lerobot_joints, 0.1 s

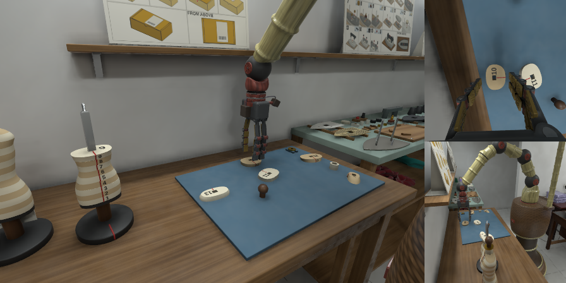R joints 6 28 33 79 0 39 -85, 650 -61 60, 0 0 -100, -98 19 0, 70. Torso joints 180. Camera 148 473 355, 76 -55 -34, -58 -81 1
{"j1.pos": 5.8, "j2.pos": 27.9, "j3.pos": 33.1, "j4.pos": 79.1, "j5.pos": 0.1, "j6.pos": 39.4, "j7.pos": -84.7, "grip.pos": 53, "t1.pos": 179.6}

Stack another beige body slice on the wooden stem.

{"j1.pos": 5.7, "j2.pos": 29.1, "j3.pos": 33.7, "j4.pos": 78.6, "j5.pos": 0.1, "j6.pos": 38.1, "j7.pos": -84.3, "grip.pos": 53, "t1.pos": 179.5}
